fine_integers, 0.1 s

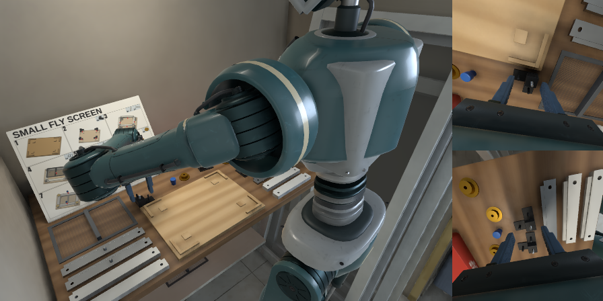R 357 -179 890, -1 0 -100, -100 7 1, 54. L 511 232 863, 0 -1 -100, 11 99 -1, 54. Base. Camera -208 524 1479, 61 -58 -54, -71 -71 -4
35679,-17857,88999,21456,-22909,-97,5445,51083,23234,86253,1680,31361,-81,5365,0,0,0

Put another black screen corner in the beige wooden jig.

35677,-17862,88999,21456,-22908,-98,5445,51081,23234,84553,1695,31345,-88,5365,1,1,0
